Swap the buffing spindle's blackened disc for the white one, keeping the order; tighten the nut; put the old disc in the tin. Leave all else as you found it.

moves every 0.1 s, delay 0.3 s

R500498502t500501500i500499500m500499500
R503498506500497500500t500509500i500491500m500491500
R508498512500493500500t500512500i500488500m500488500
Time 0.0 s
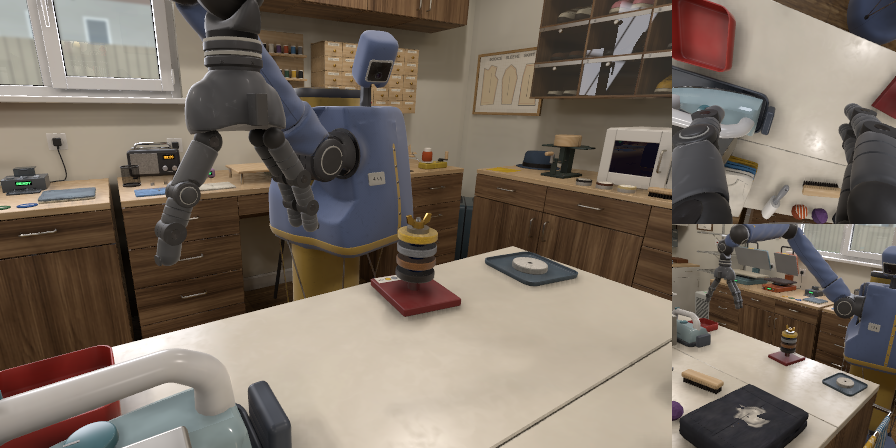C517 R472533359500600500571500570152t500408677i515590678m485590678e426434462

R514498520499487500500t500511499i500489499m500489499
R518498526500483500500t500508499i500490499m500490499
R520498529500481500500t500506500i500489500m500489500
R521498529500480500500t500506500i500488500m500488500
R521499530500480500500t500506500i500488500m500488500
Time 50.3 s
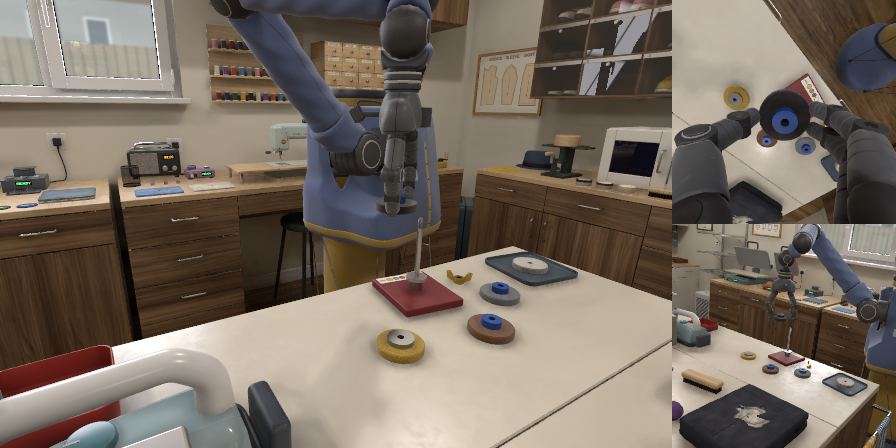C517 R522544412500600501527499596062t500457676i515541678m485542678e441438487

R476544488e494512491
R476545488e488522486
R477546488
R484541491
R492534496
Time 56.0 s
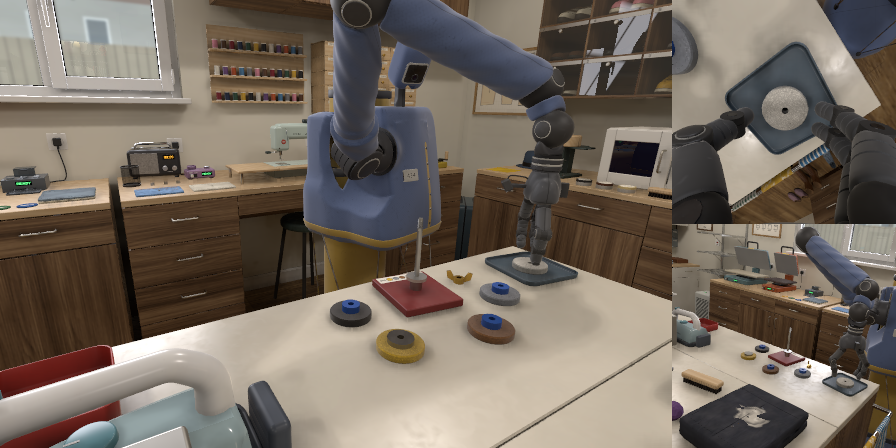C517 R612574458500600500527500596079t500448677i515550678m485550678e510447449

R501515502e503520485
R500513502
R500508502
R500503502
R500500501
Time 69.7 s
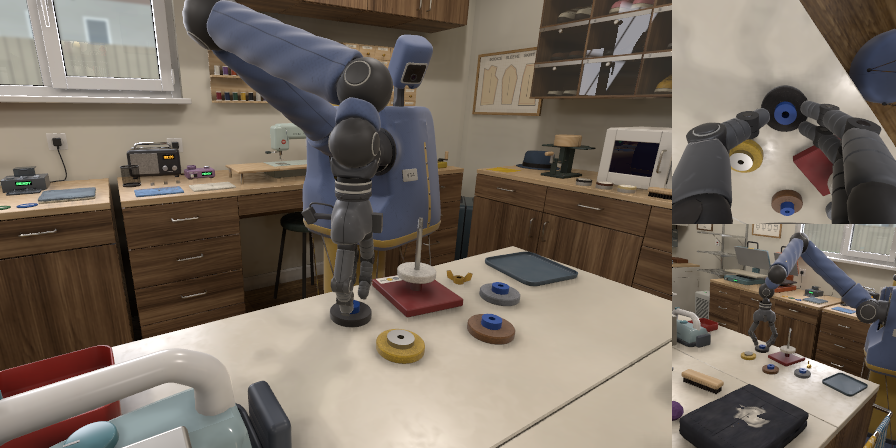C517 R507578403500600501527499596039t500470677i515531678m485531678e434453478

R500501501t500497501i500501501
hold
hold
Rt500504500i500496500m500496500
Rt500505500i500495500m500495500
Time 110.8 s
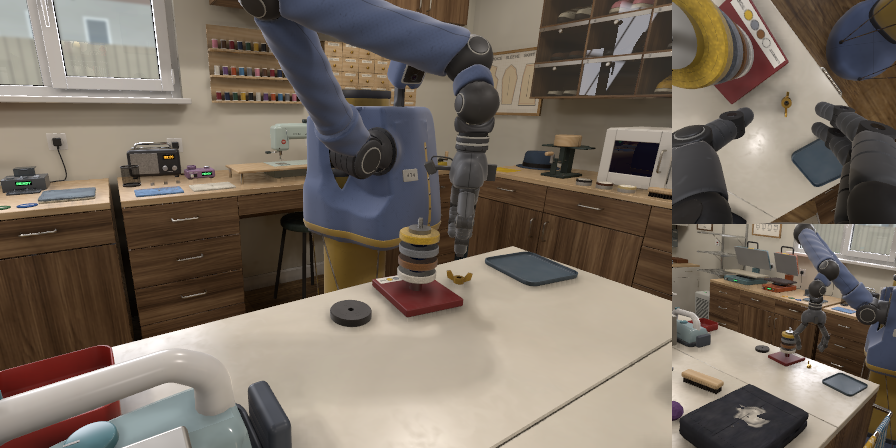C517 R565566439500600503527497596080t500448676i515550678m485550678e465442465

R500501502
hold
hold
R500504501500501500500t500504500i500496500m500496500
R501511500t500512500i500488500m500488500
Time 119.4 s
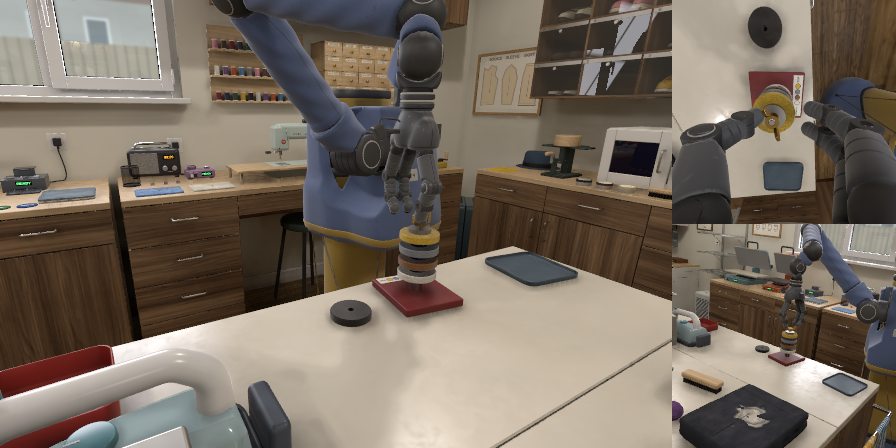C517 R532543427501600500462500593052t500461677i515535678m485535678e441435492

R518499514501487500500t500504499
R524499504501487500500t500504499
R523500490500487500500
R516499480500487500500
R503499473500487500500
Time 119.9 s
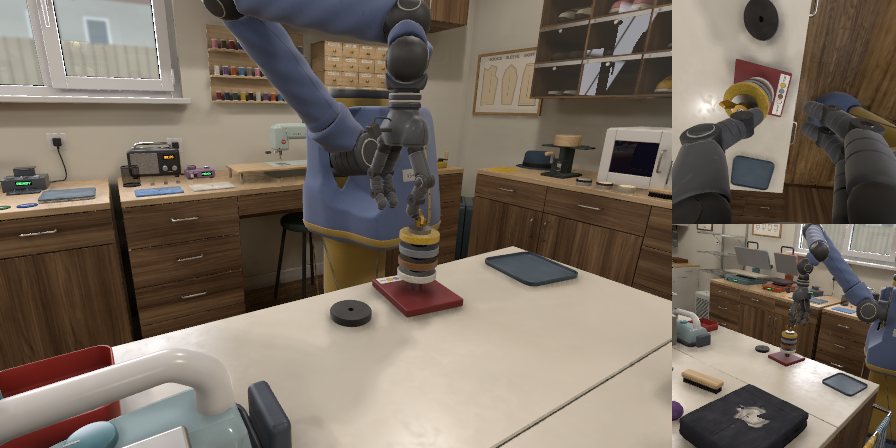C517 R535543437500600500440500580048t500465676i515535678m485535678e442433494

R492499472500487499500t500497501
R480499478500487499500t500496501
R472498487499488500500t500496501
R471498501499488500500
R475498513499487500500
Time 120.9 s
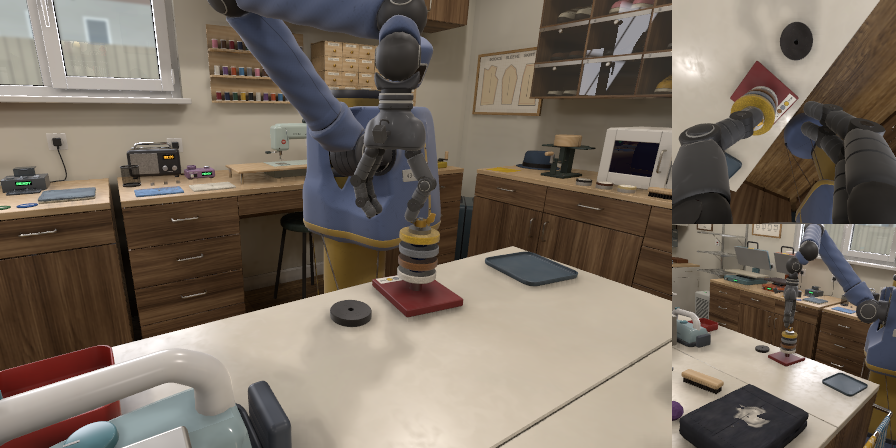C517 R525543428501600500411501546053t500460677i515535678m485535678e439433498

R525499490501487500500e516504476
R518499479501487500500e511512470
R508500472500487500500t500497501e509511475
R494500471500488499500t500497501e505505488
R484498476499488499500t500497500e500502498
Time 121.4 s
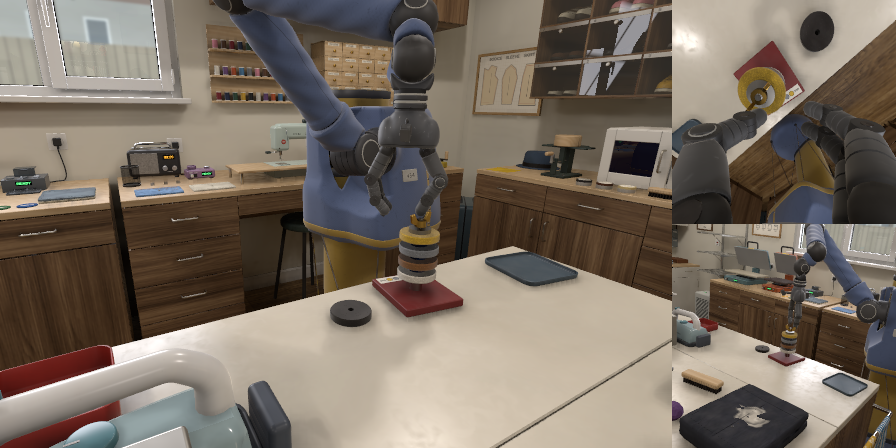C517 R535543430500600500403500524047t500466676i515535678m485535678e445434489

R476497487499487500500t500499500e491503505
R473498498499487500500e486504509
R477499510499488500500
R485499520500488500500t500503499
R498498524500487501500
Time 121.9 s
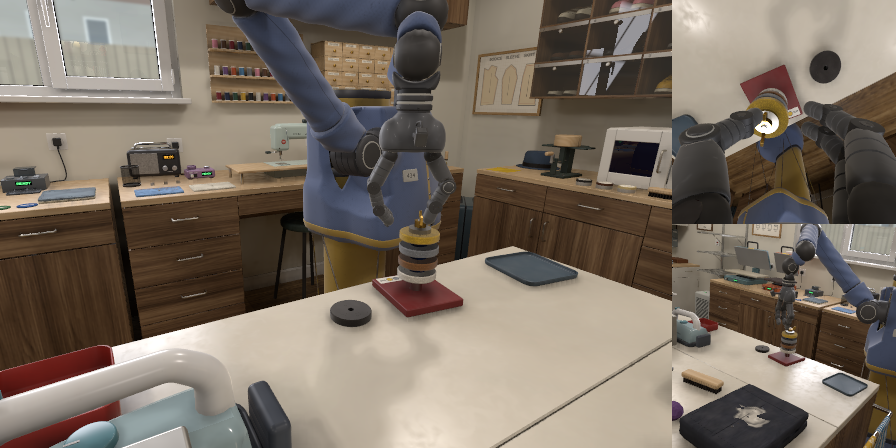C517 R528544418501600500400501499053t500460677i515535678m485535678e444435489

R510498523500487501500t500503499
R522499514500487501500t500501500
R528500504500487500500t500500501
R527500490500487500500t500498501
R522499480500487500500e518505476
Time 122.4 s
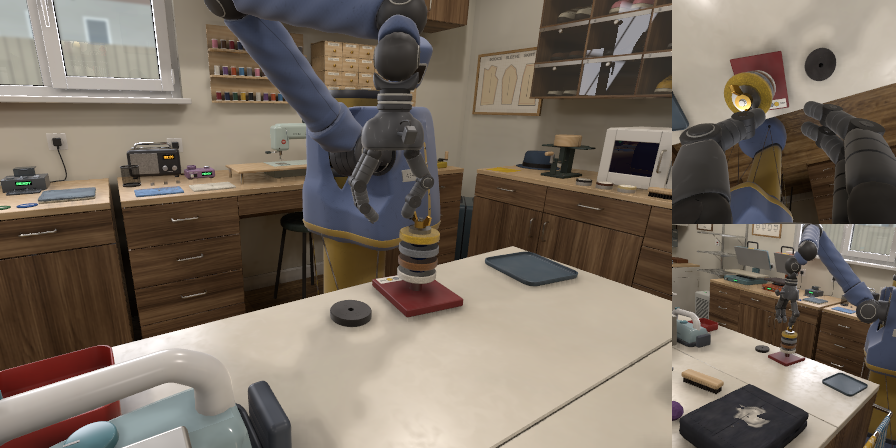C517 R527544426500600500402500479048t500465676i515535678m485535678e441433494

R511498473500487499500t500497501e509514473
R499499471500487499500t500497501e504512480
R486499476500487499500e499506492
R479498486499488500500
R476498499499488500500
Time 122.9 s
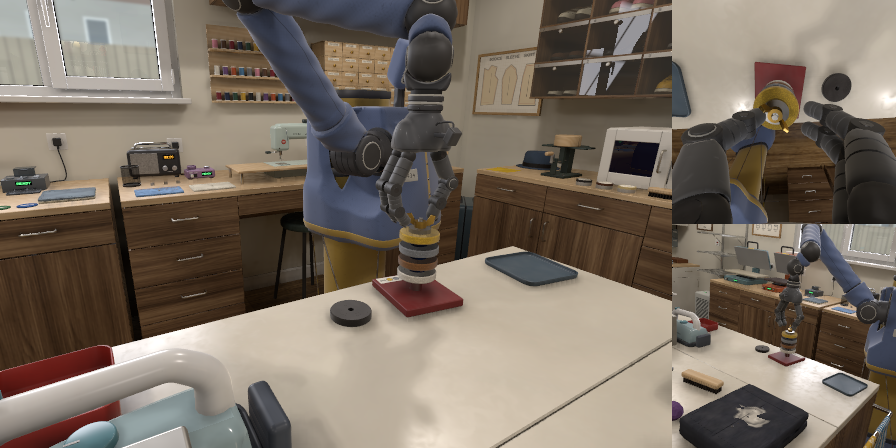C517 R536544416500600501411500454051t500462677i515535678m485535678e450435484

R478498510499487500500t500503499
R488498519500487500500
R499497522500488501500t500503499
R505491517500492501500
R509485510
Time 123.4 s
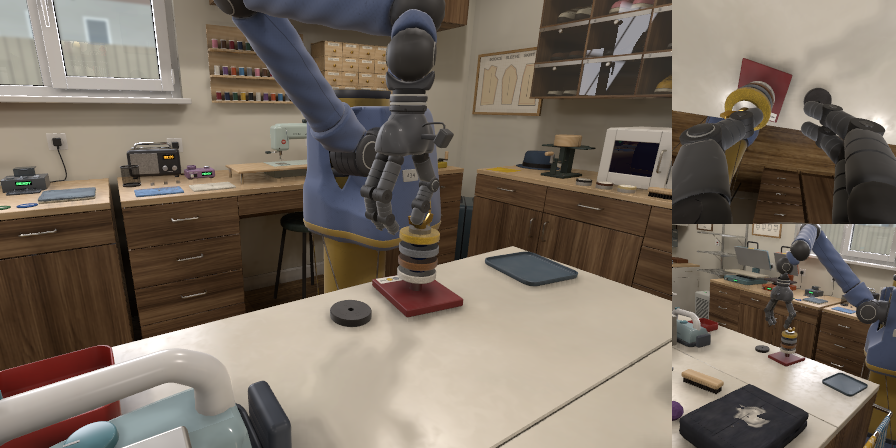C517 R527544415501600500424501435049t500463677i515535678m485535678e444435489

R519486509
R530491512t500497501
R529495511
R521497508
R509498505
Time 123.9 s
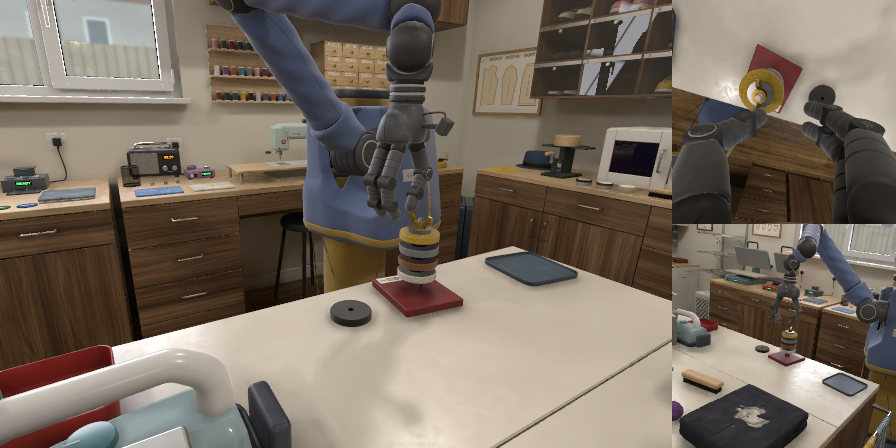C517 R534539422500600500429500429049t500464676i515535678m485535678e448431491

hold
hold
hold
hold
R501499501
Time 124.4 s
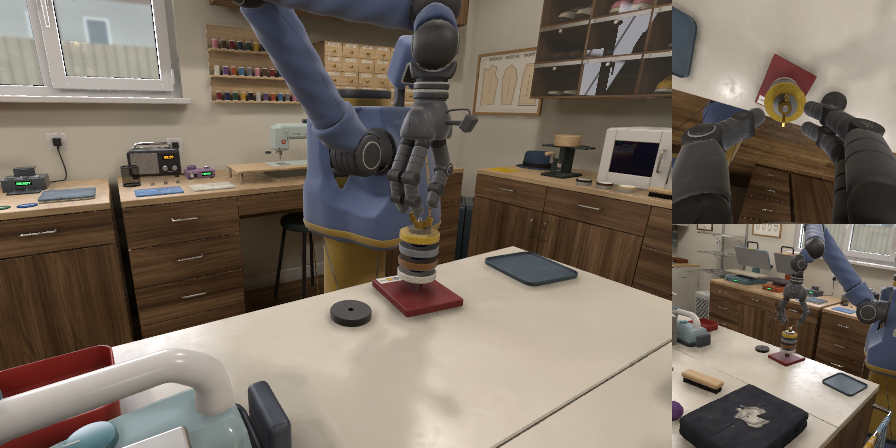C517 R539539424500600500429500430050t500463677i515535678m485535678e451430490

R501503501500502500500t500506499i500492500m500492500
R500510500500505500500i500491500m500490500
R500515499500506500500t500505500i500496500m500495500
R500515500t500504500i500496500m500496500
R500510501t500504500
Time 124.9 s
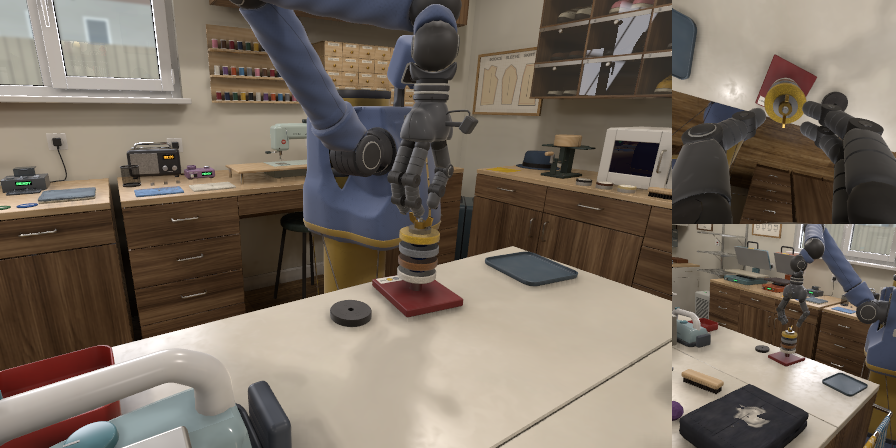C517 R540541424500600500427500432040t500467676i515529678m485530678e451431488

R500504502t500501500i500499500m500499500
Rt500504499i500497499m500496499
Rt500501500i500499500m500499500
Rt500504499i500498499m500497499
Rt500503501i500497501m500496501
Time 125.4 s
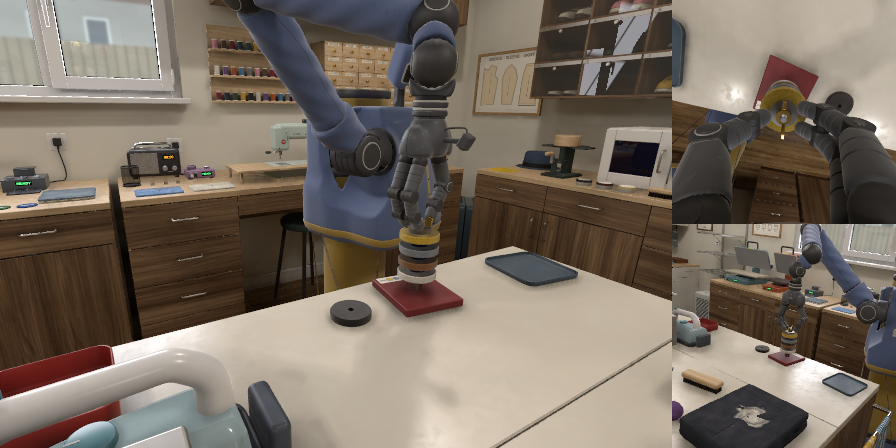C517 R540546423500600500425500434030t500472676i515525677m485525678e450433485

Rt500503501
Rt500503501i500497501m500496501
Rt500505500i500495500m500495500
Rt500505500i500495500m500494500
Rt500505500i500495500m500494500
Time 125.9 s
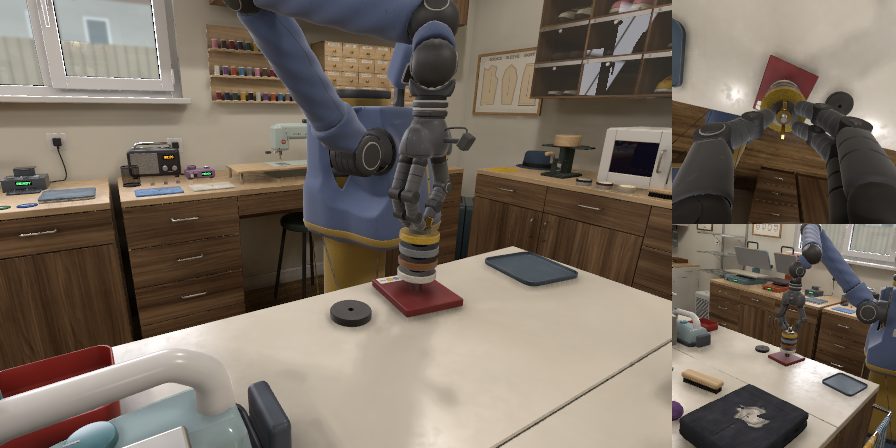C517 R540546423500600500425500434023t500476677i515522678m485521678e450433485

Rt500500499i500495500m500494500
Rt500499500i500495500m500494500
Ri500495500m500499500
Ri500495500m500500499
Ri500495500
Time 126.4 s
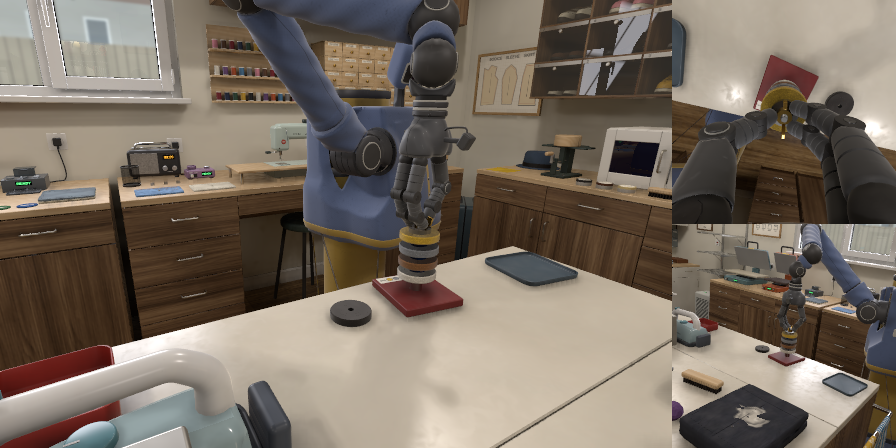C517 R540546423500600500425500434013t500478677i515514678m485514679e450433485

Ri500498499
Rt500513495i500492496m500489496
Rt500523490i500484492m500481492
Rt500530485i500477489m500475489
Rt500524489i500481491m500480491
R500498501499510500500t500518492i500484492m500484493
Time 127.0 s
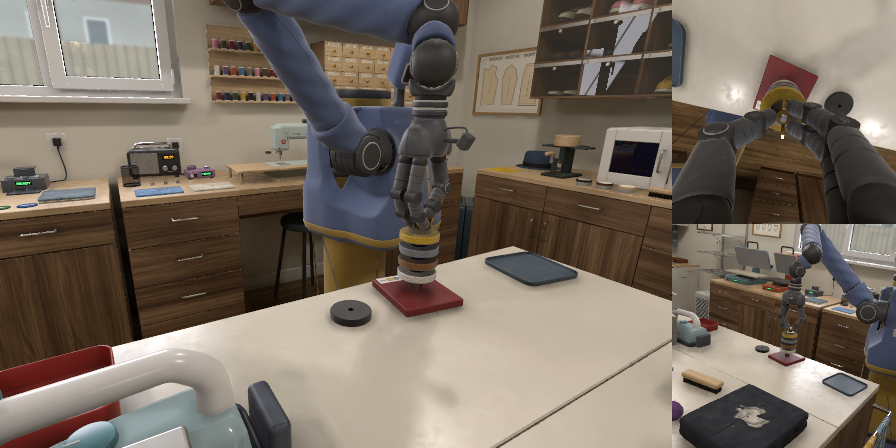C517 R540546423500600501425500434008t500481676i515511678m485512678e450433485

R501500501499528500500t500511495i500485493
R501500501499542500500t500513494i500484492m500484492
R501500501500548500500i500483492m500483492
R501500502500549501500t500514494m500482492
R501500502500548501500t500515493i500482491
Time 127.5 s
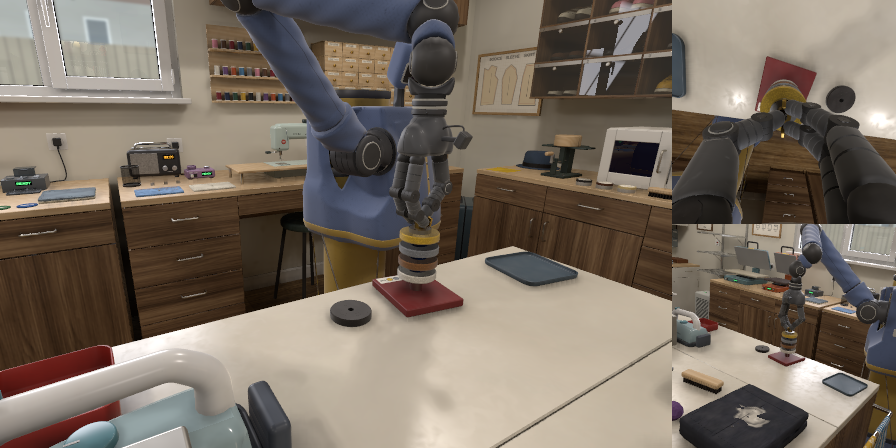C517 R540546423501600500407501463000t500490672i515510678m485510677e448435484

R501500502499548501500i500481491m500481491
R500500501499548501500t500516492m500480490
R500500501500548501500
R501500501500547501500t500518491i500479490m500479490e504497500
R500500501500538501500
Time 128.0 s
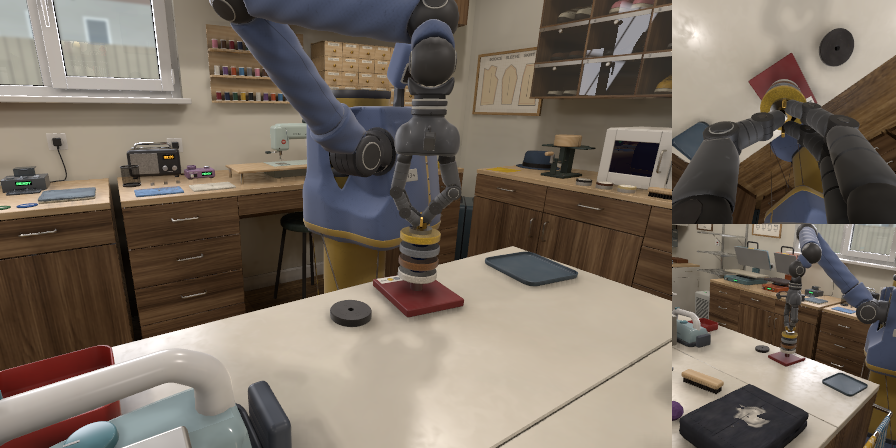C517 R540546423501600500411501546000t500490673i515509678m485510678e446440481

R500500501500521501500t500519490i500478489m500478489e505496501
hold
Rt500521489i500477488m500477488
hold
R500500501500510501500
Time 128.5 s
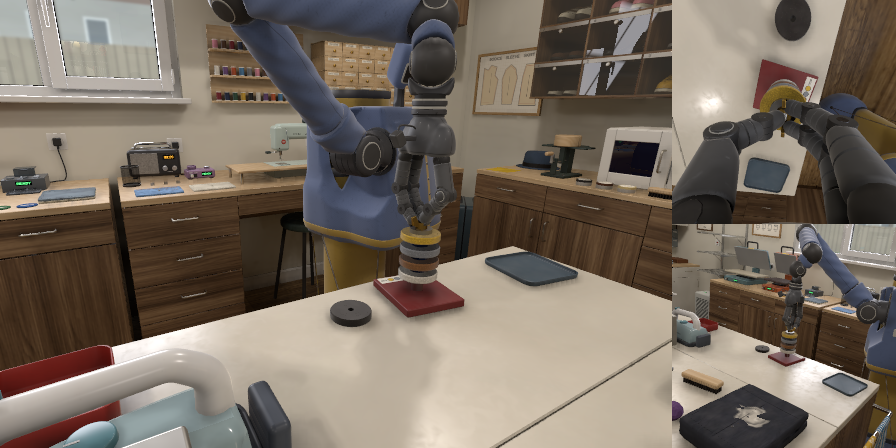C517 R540546423501600500446501584000t500490673i515509678m485510678e446439481

R500500502500529501500
R500500502501538501500
R500500501501526501500
R500500501501510501500
hold
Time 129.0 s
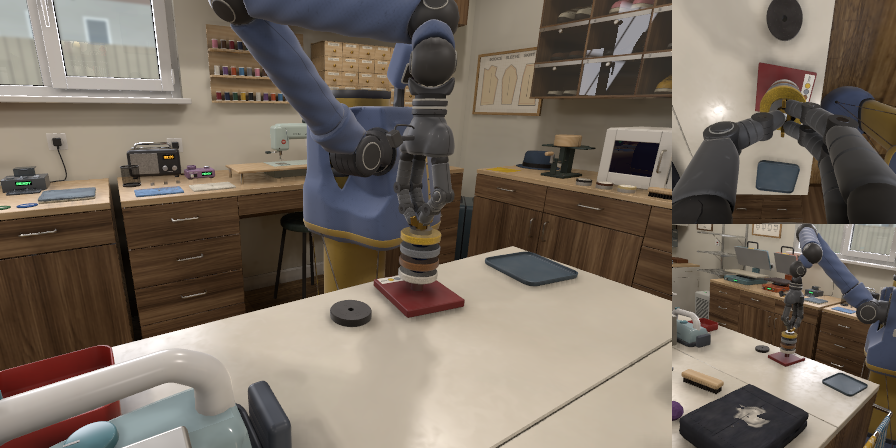C517 R540546423500600499468501595000t500489673i515509678m485510678e446441480

R500500502501501500500
hold
hold
R500500502501520501500
R500501502501539501500
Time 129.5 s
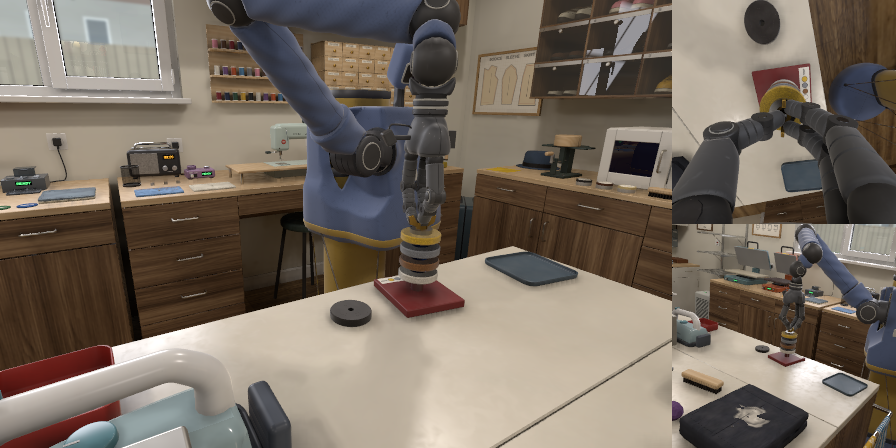C517 R540546423501600499484501599000t500489673i515509678m485510678e445441480

R499501501501535500500
R499500501501516500500
hold
R500500502501501501500
hold
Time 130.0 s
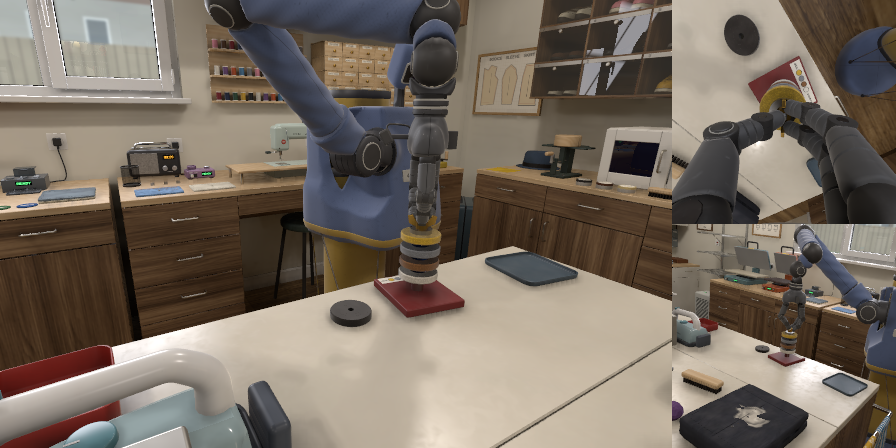C517 R540546423501600499523501597000t500490673i515509678m485510678e445443478

hold
R499500501501520500500
R499500501500539500500
R499501502501535500500i500480489m500476488
R499501501501517500500i500480489
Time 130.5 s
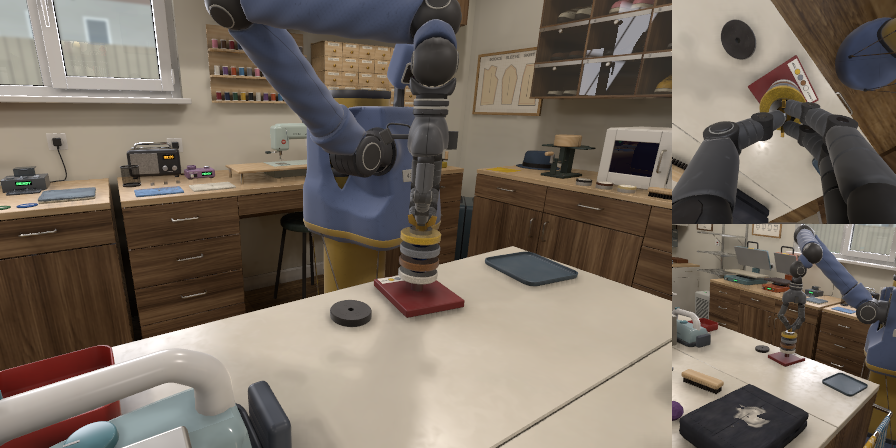C517 R540546423500600499526501596000t500489673i515509678m485510678e445443478

hold
R500502501
Rt500519490i500484492m500474488
R501502501t500509496i500493496m500488495
R500501501t500499500i500501500m500500499e501497502
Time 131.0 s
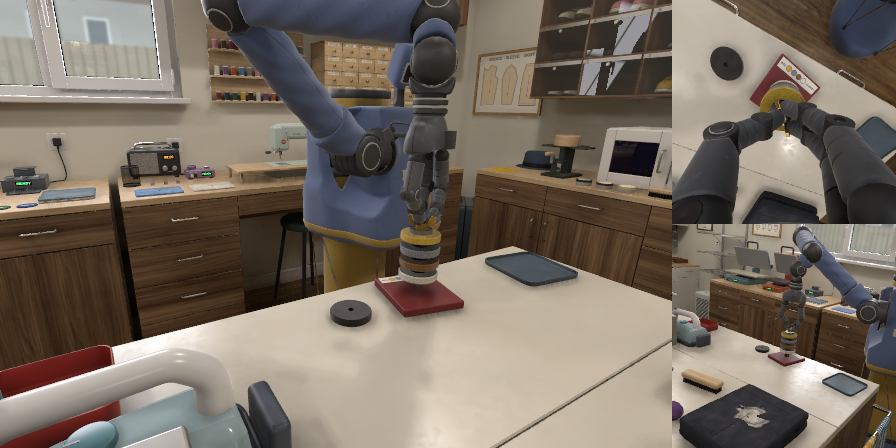C517 R540545423500600499560501580000t500489673i515504676m485515679e444444477

Rt500498500i500502500m500501500e501496503
Rt500497501i500502500m500502500
R500501502t500496501i500503500m500503500
Rt500487502i500516501m500510499
Rt500474502i500524501m500517498
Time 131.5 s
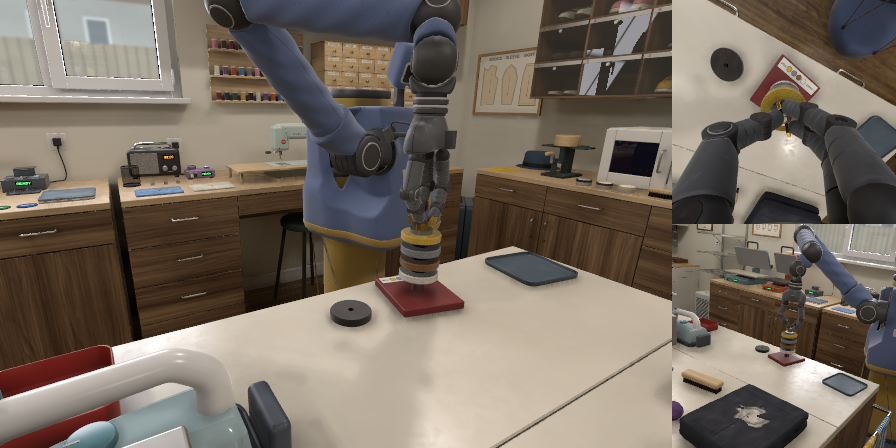C517 R540545423500600500561500580002t500487673i515507677m485517680e445442478

Rt500463502i500527501m500522499
R500493502t500469501i500529500m500524499e502493506
R500485502t500484501i500522501m500518500e505487511
R495475499500498500500t500498500i500514500e508477521
R488469494500496500500i500506500m500504500e508473528
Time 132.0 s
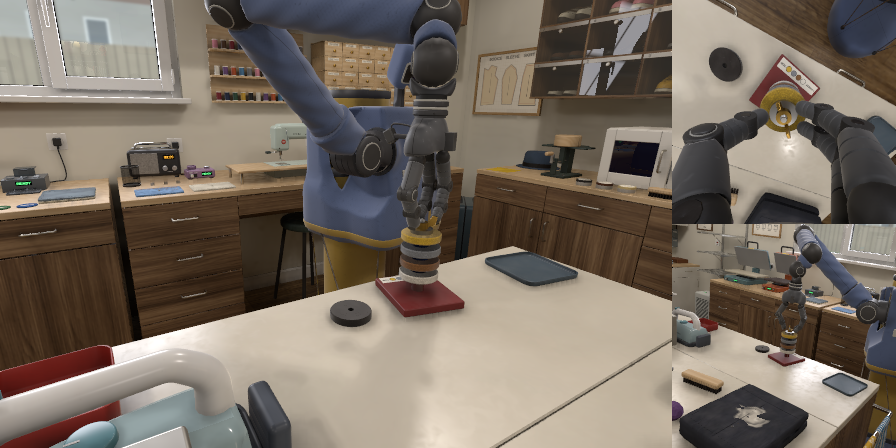C517 R540545423500600500561500580066t500450676i515537678m485541678e446441479

R475469486500493500500t500502500e503478527
R464475480500489500500
R460486477500487500500
R462498478499488500500
R470516483499490501500
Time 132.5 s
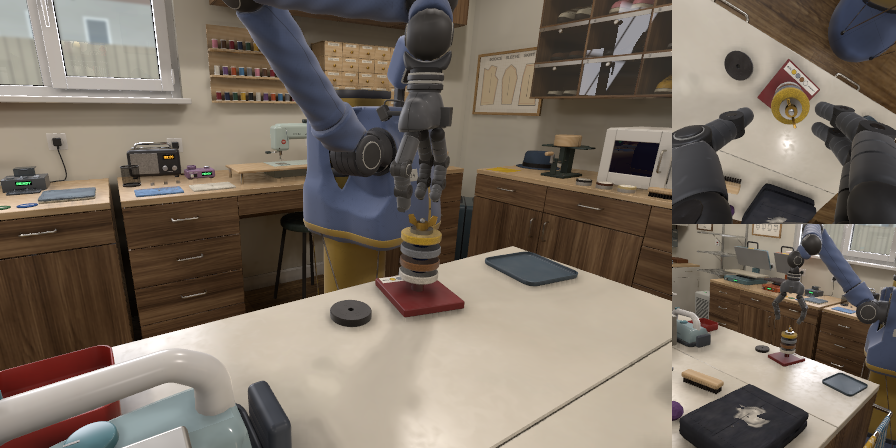C517 R533533419500600501554500584080t500448676i515550678m485551678e448430492

R479534489499493501500
R484547492500494501500
R485550492500495501500
R485550493499495500500
R485550493499495500500
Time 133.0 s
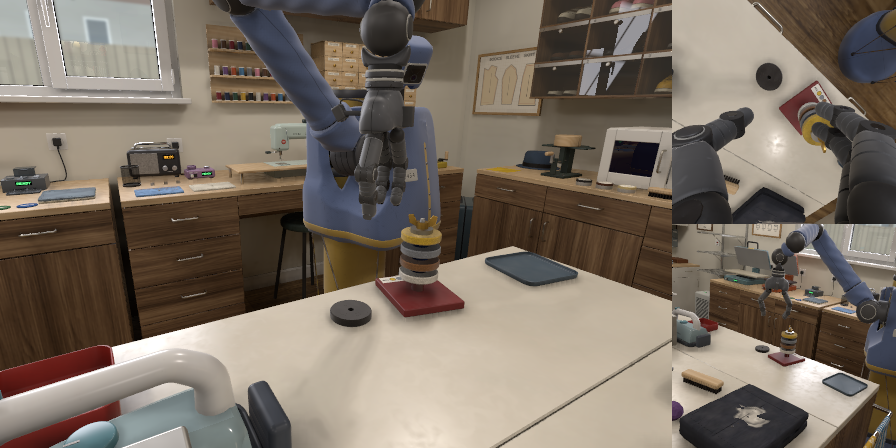C517 R516543409500600501537499593080t500448676i515550678m485551678e441436490

R486547494499496500500
R488542494499496500500
R490531496499497500500
R493520498499498500500
R497509500
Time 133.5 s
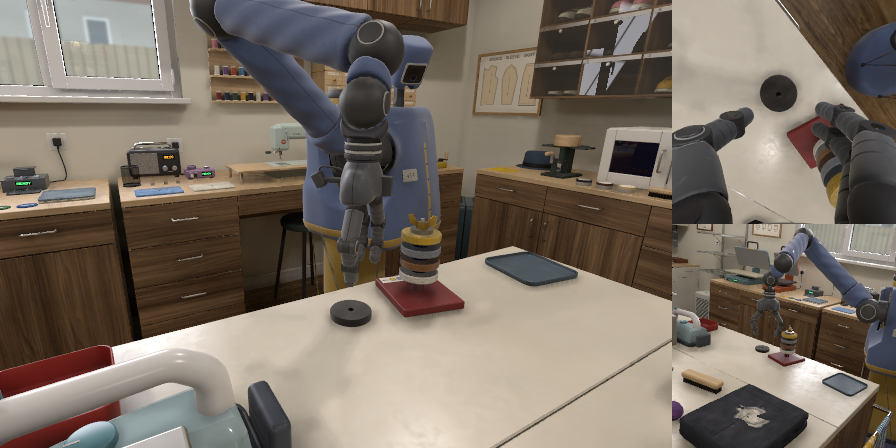C517 R509567404500600501530499595080t500448676i515550678m485551678e435449481

R499502501
hold
hold
R500503501e503501496
R500508502e502503495
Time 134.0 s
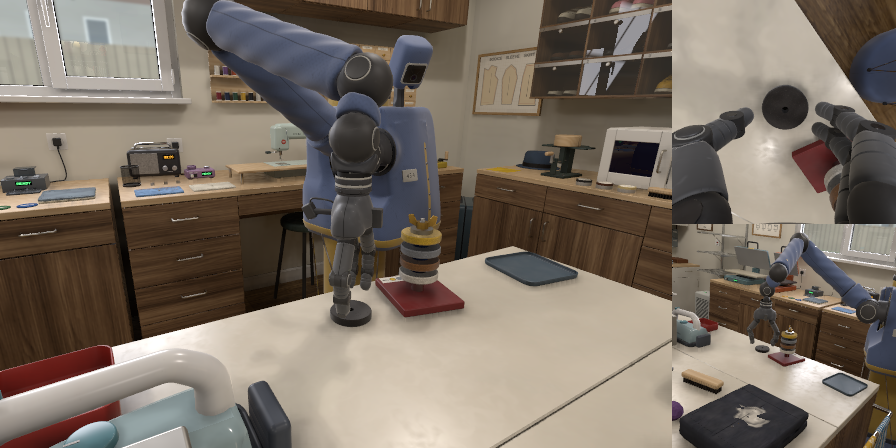C517 R507575403500600500528500596080t500448676i515550678m485551678e433453479

R501512502e500508492
R501513502e498511491
R500511502e498510493
R500507502e499508495
Re500505496
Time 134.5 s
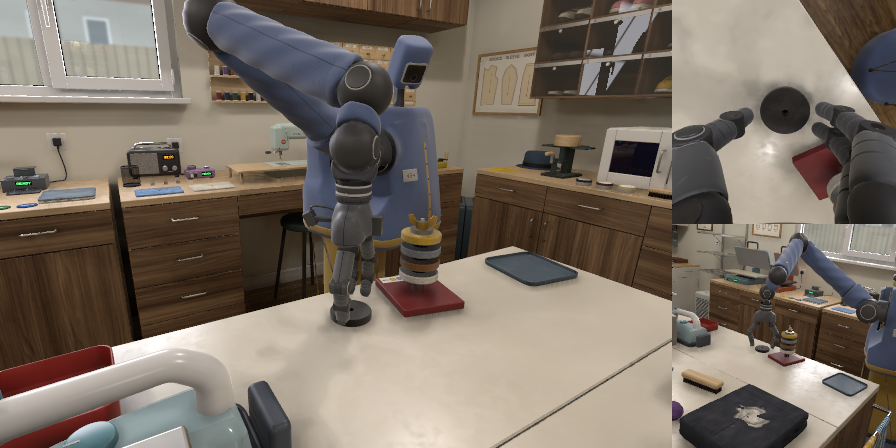C517 R507581403500600500528500596080t500448676i515550678m485551678e434454477

R500499501
hold
hold
Rt500504500i500496500m500496500
Rt500505500i500495500m500495500
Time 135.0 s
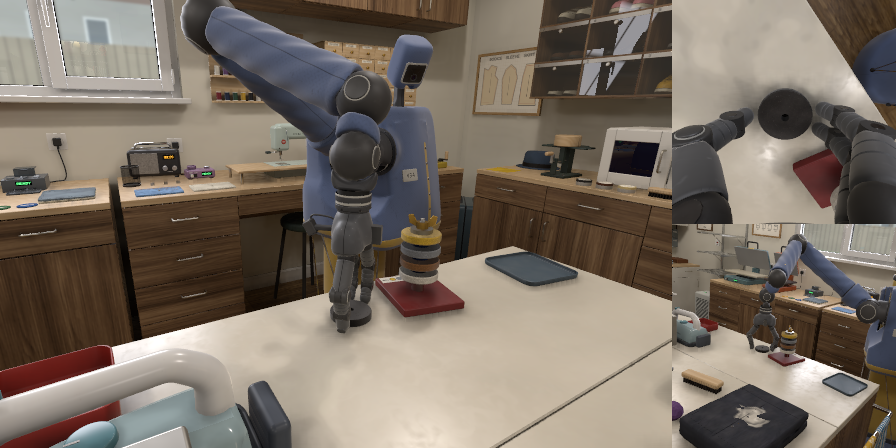C517 R507583403500600500528500596080t500448676i515550678m485551678e433455476

Rt500505500i500495500m500495500
Rt500505500i500495500m500495500
Rt500505500i500495500m500495500
Rt500500501i500495500m500499500
Rt500502500i500499500m500498500
Rt500506499i500497499m500496499
Rt500511498i500494499m500493499
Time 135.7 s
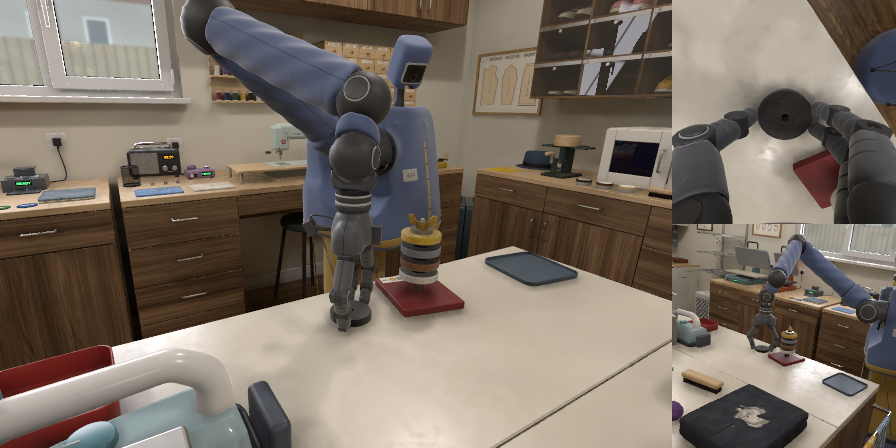C517 R507583403500600500528500596068t500453677i515543678m485545678e433455476

Rt500511498i500493499m500492499
R500497502t500511498i500492499m500491499
R500490502i500491499
R499482500t500510499
R491476495500499500500
R480475489
R467481480
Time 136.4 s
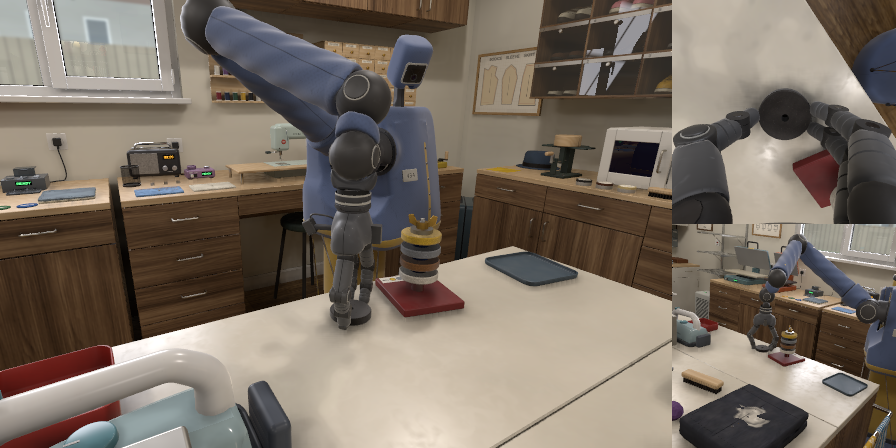C517 R507581403500600500528500596064t500456676i515542678m485543678e433454478

R458490474
R454494470500499501500
R454494470
R454493471
R454493472499499500500
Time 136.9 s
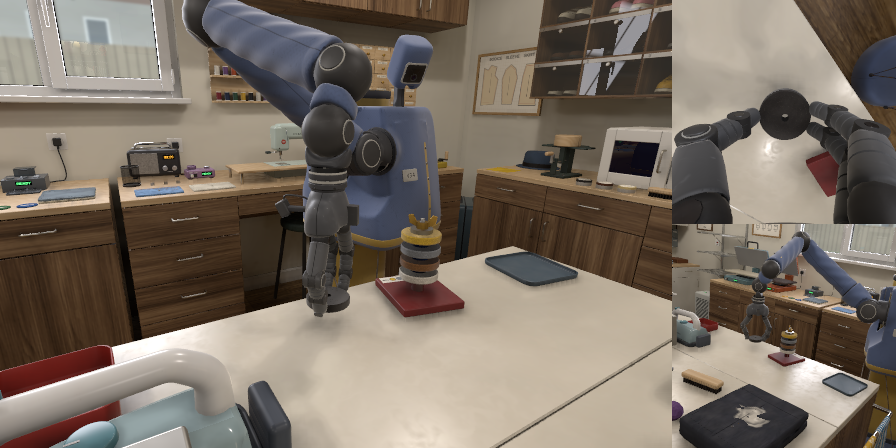C517 R489572392501600501526499596062t500457676i515542678m485543678e432451481

R453494471
R453495470499499501500
R454495470
R454494471
R454493471499499501500
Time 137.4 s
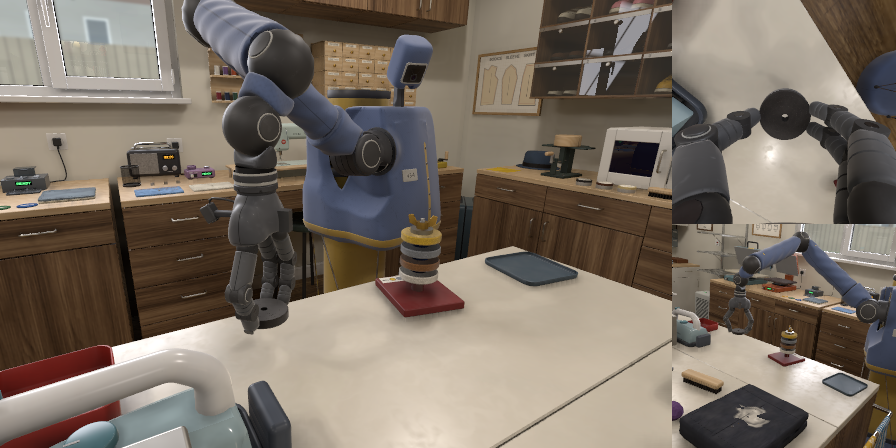C517 R467570377501600501525499597062t500457676i515542678m485542678e434452479

R453493471
R454494471499499501500
R454494471
R454494470499499501500
R454494471
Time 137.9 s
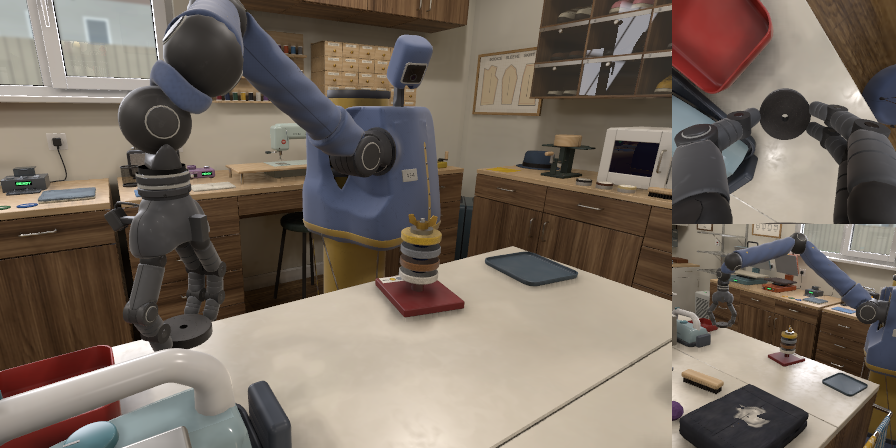C517 R443568361500600501524499597062t500457676i515542678m485542678e440454471

R458495473
R462495476499499501500
R473496483
R483496491
R493497497
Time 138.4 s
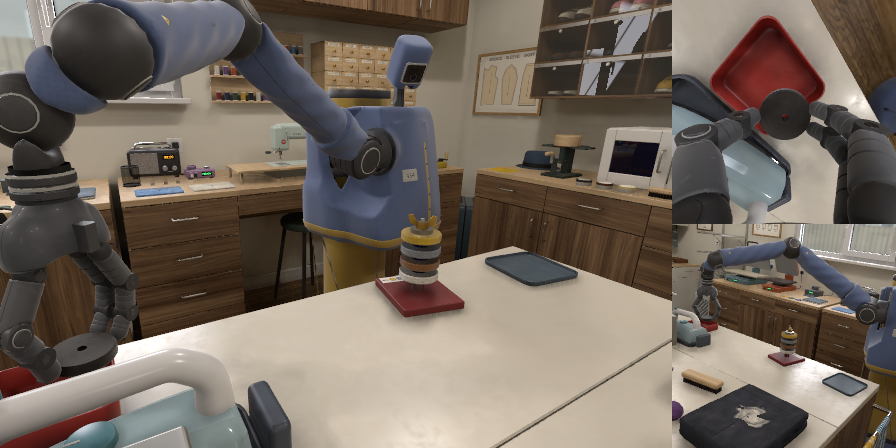C517 R418566344500600501522499598062t500457676i515542678m485542678e451463456

hold
hold
hold
hold
hold
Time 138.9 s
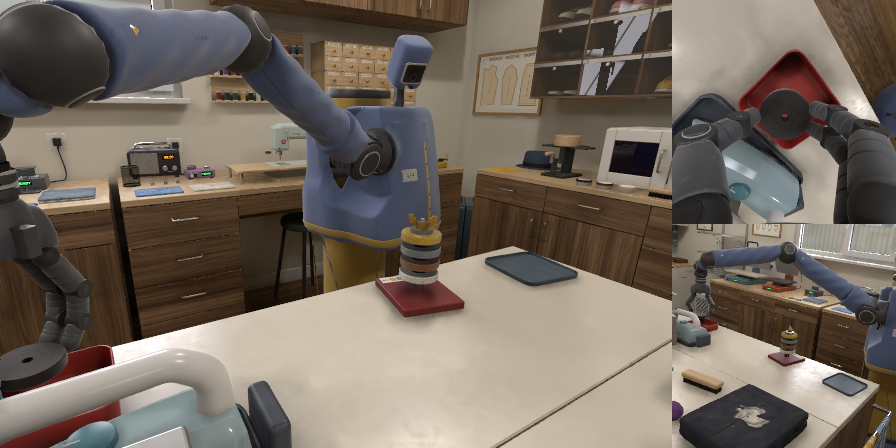C517 R413565341500600500521500598062t500457676i515542678m485542678e454466453

R501503503
R502510503
R501519503
R501525503
R500526503
R501523502
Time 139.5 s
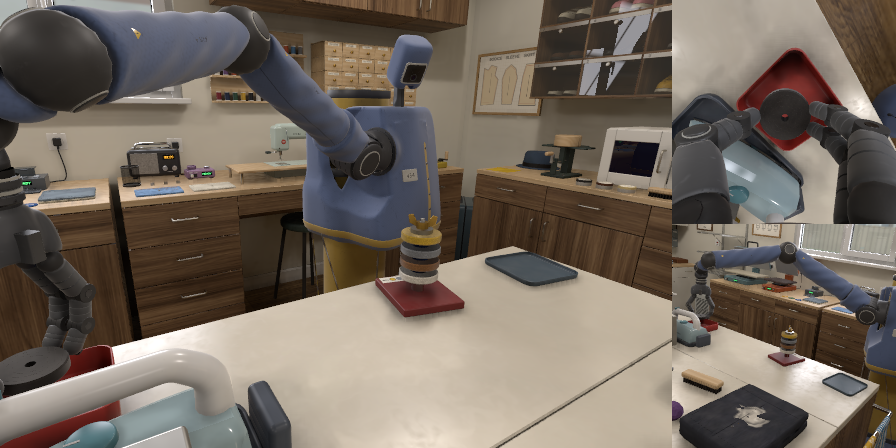C517 R414570341499600500522500598062t500457676i515542678m485542678e452468453

R501517502
R501510502
hold
hold
R500498502
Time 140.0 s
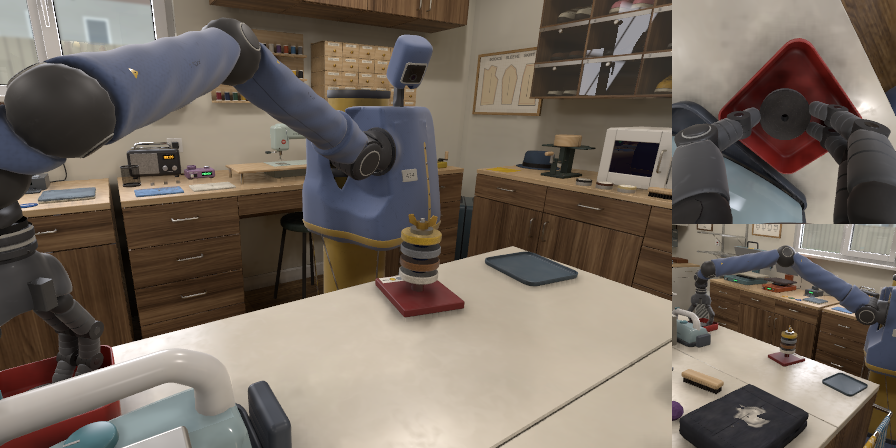C517 R414581341499600500522500598062t500457676i515542678m485542678e448472453

hold
Rt500507499i500495499m500494499
R501499502t500502500i500498500m500498500
Rt500499500i500501500m500501500
Rt500498500i500502500m500502500
R500498502t500497500i500503500m500503500
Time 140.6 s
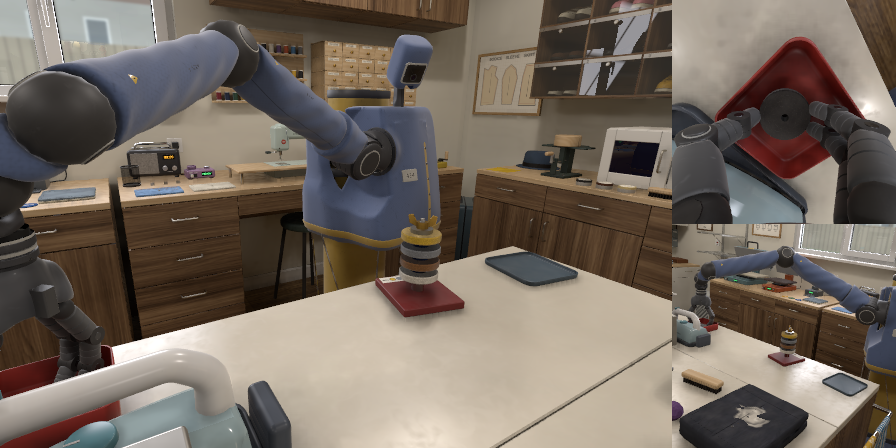C517 R414582341499600500522500598063t500457677i515542678m485543678e447473453

Rt500496500i500504500m500504500
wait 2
R500497502
R500491502i500501500
R501482502
R501466502
